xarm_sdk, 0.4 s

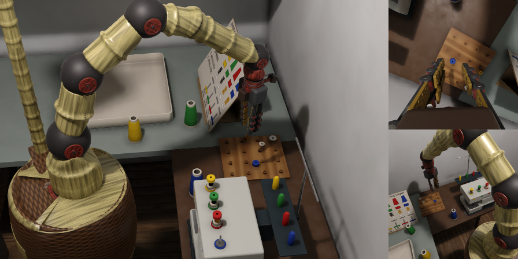R 635 -35 238, -2 0 -100, -13 99 0, 35. Base. Camera -168 -1185 1521, 33 65 -69, 89 -46 0
arm.set_servo_cartesian([634.7, -35.1, 238.0, -179.9, -1.0, -172.8])
arm.set_gripper_position(226)
base.move(0.0, 0.0, 0.0)

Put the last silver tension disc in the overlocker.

arm.set_servo_cartesian([721.8, 16.6, 207.5, -180.4, -0.4, -164.9])
base.move(0.1, 0.0, 0.0)
